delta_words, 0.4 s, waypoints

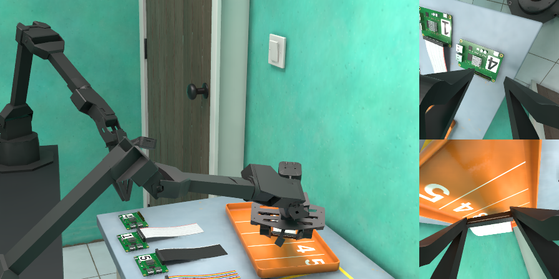R 172 576 1103, 5 75 65, -100 -2 10, 55. L -206 591 1326, 27 91 -30, -35 39 85, 39. Camera 644, 1 31 95, 100 -2 0

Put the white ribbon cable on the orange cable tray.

R left 6 down 33 near 6 tipnear 4 ccw 1 close 10 L left 16 up 55 away 41 tipaway 0 close 1
